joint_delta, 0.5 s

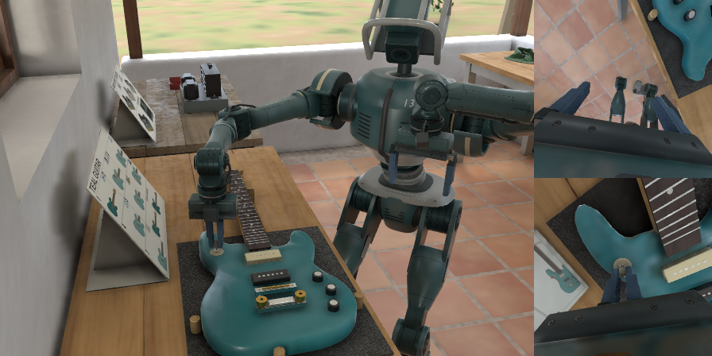R joints 85 31 -82 61 -96 91 0, 599 -233 77, 2 2 -100, -50 87 1, 11. L joints 119 47 -95 114 -65 97 -112, 378 176 245, 0 0 -100, 0 -100 0, 110. Torso joints 342. Base. Camera 1427 475 745, -75 -51 -42, -55 83 -2

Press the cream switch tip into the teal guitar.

R491499497497498492498489 L500499500498500500499500 B500500500
